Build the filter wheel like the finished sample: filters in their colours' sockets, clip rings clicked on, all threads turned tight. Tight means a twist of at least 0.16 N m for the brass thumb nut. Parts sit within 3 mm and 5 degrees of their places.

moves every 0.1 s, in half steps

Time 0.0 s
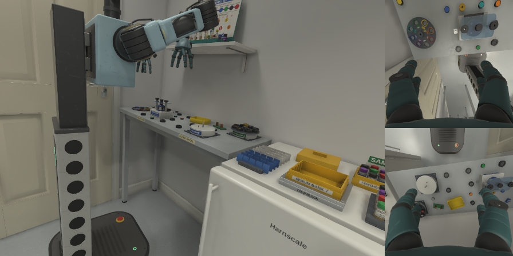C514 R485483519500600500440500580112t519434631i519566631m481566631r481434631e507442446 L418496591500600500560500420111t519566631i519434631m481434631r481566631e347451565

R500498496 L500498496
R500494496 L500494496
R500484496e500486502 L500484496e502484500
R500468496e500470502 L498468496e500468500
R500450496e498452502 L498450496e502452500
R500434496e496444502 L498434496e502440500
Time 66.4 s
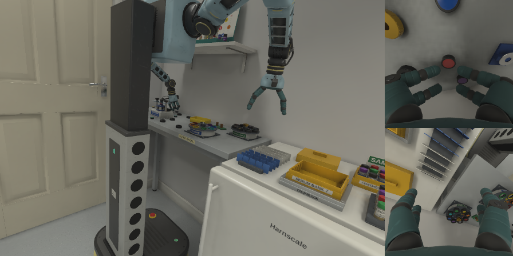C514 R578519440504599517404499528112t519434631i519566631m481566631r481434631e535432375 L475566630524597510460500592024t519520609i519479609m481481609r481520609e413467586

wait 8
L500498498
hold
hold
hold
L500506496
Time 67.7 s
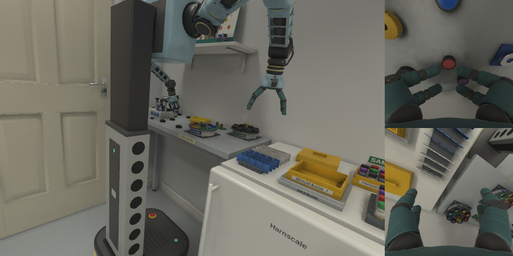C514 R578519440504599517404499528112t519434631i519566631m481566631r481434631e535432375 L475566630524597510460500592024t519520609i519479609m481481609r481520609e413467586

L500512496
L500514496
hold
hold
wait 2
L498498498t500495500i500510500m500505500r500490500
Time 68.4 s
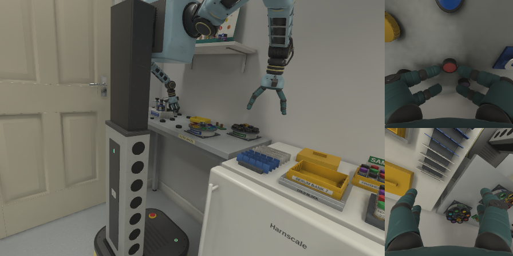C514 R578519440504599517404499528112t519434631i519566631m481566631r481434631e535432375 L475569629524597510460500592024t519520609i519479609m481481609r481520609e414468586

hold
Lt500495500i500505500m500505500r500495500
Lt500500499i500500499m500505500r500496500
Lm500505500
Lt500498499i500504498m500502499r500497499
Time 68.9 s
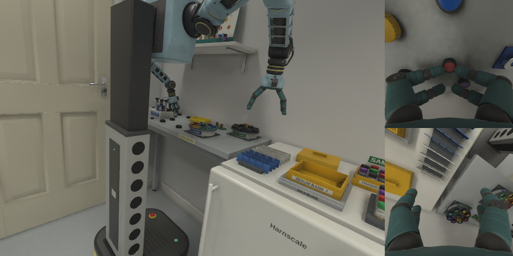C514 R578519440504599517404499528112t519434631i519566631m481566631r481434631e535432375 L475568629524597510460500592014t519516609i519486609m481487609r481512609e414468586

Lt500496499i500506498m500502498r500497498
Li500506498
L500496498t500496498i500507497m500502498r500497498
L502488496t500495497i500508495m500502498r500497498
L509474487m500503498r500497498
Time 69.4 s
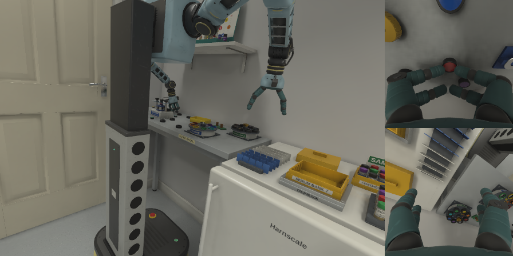C514 R578519440504599517404499528112t519434631i519566631m481566631r481434631e535432375 L475568629524597510460500592013t519516609i519486610m481490607r481508607e414468586

L520458474i500509494
L532446449i500508495m500501500r500499500
L546436424500500502500
L556434403
L561436389t500494497i500510494m500502499r500498499e494476504
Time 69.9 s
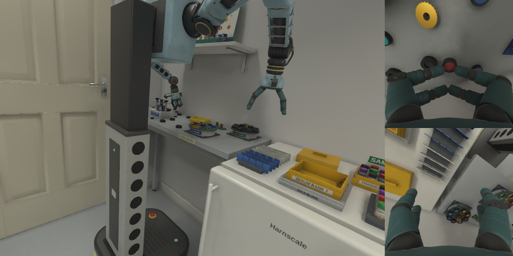C514 R578519440504599517404499528112t519434631i519566631m481566631r481434631e535432375 L481558619523597511460500592013t519516609i519486610m481491606r481506606e410463587

L560442379498500502500t500493496i500511493m500503498r500497498e502482506
L560450373t500492495i500512491m500504497r500496497
L557458367i500513490m500504497r500496496
L555464365t500491494i500514489m500505497r500496496
L553468363
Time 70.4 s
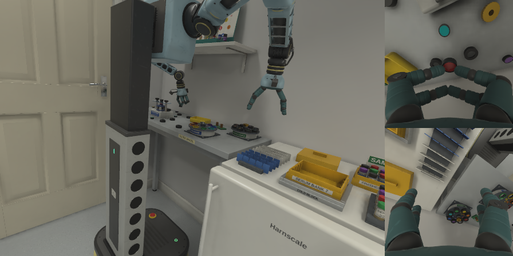C514 R578519440504599517404499528112t519434631i519566631m481566631r481434631e535432375 L493549595522597510460499592013t519516609i519486610m481493605r481505605e412462588

L549474362m500504497r500496497
L549480360t500492495i500512491m500502498r500497498
L547484360t500494497i500509494m500499501r500501501e566528503
L545490358t500495497i500508494m500498501r500502501e576532500
L543494358
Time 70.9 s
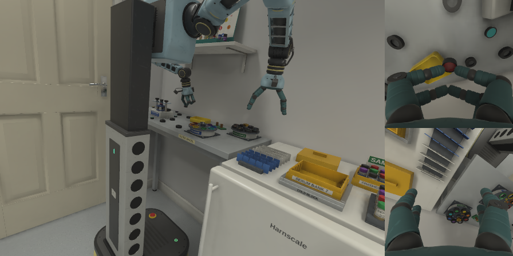C514 R578519440504599517404499528112t519434631i519566631m481566631r481434631e535432375 L501545571522597510460499592013t519516609i519486610m481492605r481506606e422467588

L540500356
L540504356
L538510356500502498500
L536516357
L535520361
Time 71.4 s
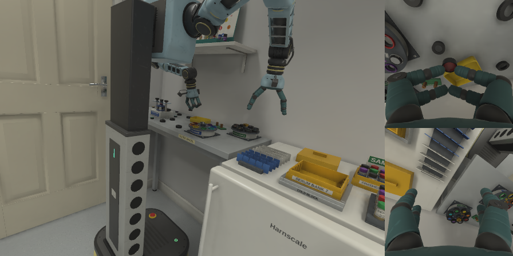C514 R578519440504599517404499528112t519434631i519566631m481566631r481434631e535432375 L510546541522597510460499592013t519516609i519486610m481491606r481507606e441477584

L531524369500500496500
L528528381e583548439
L524530396i500509493m500501499r500498499
L519530414t500494496i500510492m500502498r500497498
L515528433t500493496i500512492m500503498r500496498
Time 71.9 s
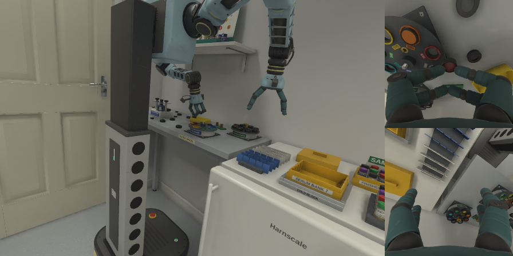C514 R578519439504599517404499528112t519434631i519566631m481566631r481434631e535432375 L516552519524597511460500592013t519516609i519486610m481491605r481506606e456486572

L508524451t500492495i500513491m500504498r500496498
L505520467t500491494i500514490m500505497r500496497
L501514482t500494496i500510492m500501499r500500499
L499508490t500495497i500508494m500498501r500502501
hold
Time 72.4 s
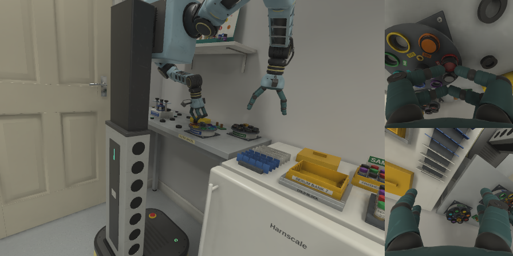C514 R578519440504599517404499528112t519434631i519566631m481566631r481434631e535432375 L518556512524597510460500592013t519516609i519486610m481492605r481505605e460489567

Lm500499501
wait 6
L496498502
hold
hold
hold
L498502502
L498506504
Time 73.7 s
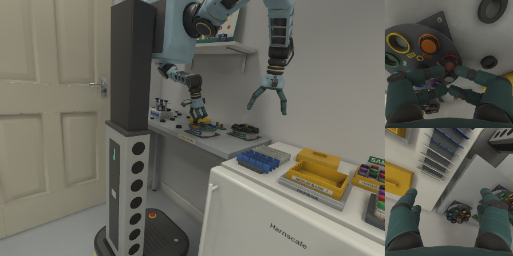C514 R578519440504599517404499528112t519434631i519566631m481566631r481434631e535432375 L518556512524597510460500592013t519516609i519486610m481491606r481507606e460489567

L498510504
L498512502
L498512502
L498512500
L498512500t500495498i500509494m500501500r500499500
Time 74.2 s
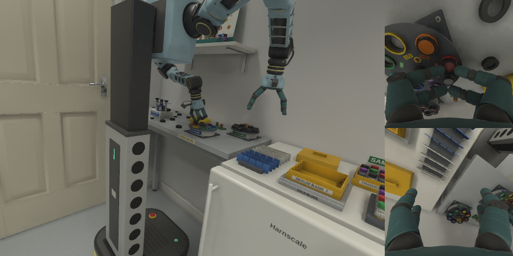C514 R578519439504599517404499528112t519434631i519566631m481566631r481434631e535432375 L518557512524597510460500592013t519515609i519486610m481491606r481507606e460490567

L498516502t500495498i500510493m500502499r500498499
Lt500494497i500512492m500503498r500497498
L498510502t500493496i500512491m500504497r500496497
L498506502t500492496i500513491m500504497r500496497
L496502500t500491495i500514490m500505496r500495496
Lr500496497
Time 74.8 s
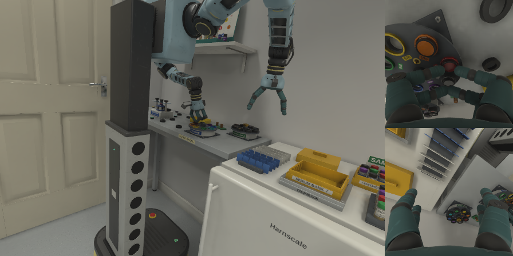C514 R578519439504598517404499528112t519434631i519566631m481566631r481434631e535432375 L518558512523597510461500592013t519516609i519486609m481493605r481505605e460490567

Lm500504497
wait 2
L496500500t500495498i500508496m500502499r500498499
L496496502t500500499i500500499m500501500r500500499
L495482512t500502500i500498500m500498500r500502500
L490468527502498498500t500505500i500495500m500496500r500504500
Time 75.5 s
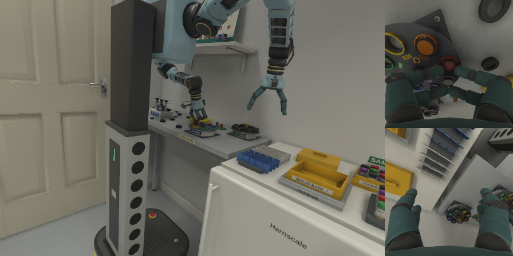C514 R578519440504599517404499528112t519434631i519566631m481566631r481434631e535432375 L518558513524597510460500592014t519516608i519485609m481492605r481506605e459490567

L480456556502496498500i500494500m500491501r500511502
L471450583502494498500t500503500i500496499m500491502r500512502
L459452610502492498500i500498500m500492503r500510503
L450456626502490498500r500506502
L443464637502490496500m500497502e391436569
